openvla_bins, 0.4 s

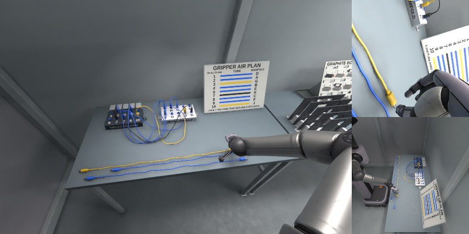R 286 153 726, 40 60 70, -15 -71 69, 8, tips 12 24 104, 13 54 105, 6 36 62, -8 33 56. Base. Camera 678, 0 -70 -72

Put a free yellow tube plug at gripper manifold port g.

134 137 143 136 164 91 28 128 128 128 128 128 128 128 128 128 128 128 128 128 128 128
